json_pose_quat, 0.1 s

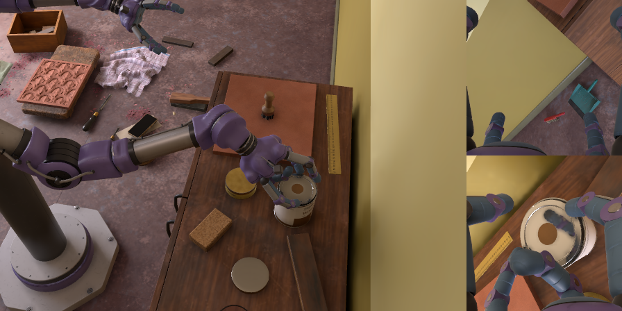R 854 -436 932, 65 -30 -70, -64 29 -71, 19, tips 0 -64 179, 52 -3 181, 0 -25 114, -50 -3 181. L 633 317 903, 82 -47 -32, -51 -86 -6, 195, tips 0 110 179, 110 0 179, 0 -110 179, -110 0 179. Camera 521 -1077 1960, 15 59 -79, 97 -23 1
{"right": {"position": [0.854, -0.436, 0.932], "rotation": [0.207, -0.501, 0.775, -0.324], "gripper": 0.019, "thumb": [0.000, -0.064, 0.179], "index": [0.052, -0.003, 0.181], "middle": [0.000, -0.025, 0.114], "ring": [-0.050, -0.003, 0.181]}, "left": {"position": [0.633, 0.317, 0.903], "rotation": [0.132, 0.780, -0.231, 0.567], "gripper": 0.195, "thumb": [0.000, 0.110, 0.179], "index": [0.110, 0.000, 0.179], "middle": [0.000, -0.110, 0.179], "ring": [-0.110, 0.000, 0.179]}}

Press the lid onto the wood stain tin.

{"right": {"position": [0.852, -0.436, 0.917], "rotation": [0.205, -0.502, 0.777, -0.321], "index": [0.041, 0.000, 0.178], "middle": [0.000, -0.025, 0.113], "ring": [-0.040, 0.001, 0.178]}, "left": {"position": [0.634, 0.317, 0.903]}}
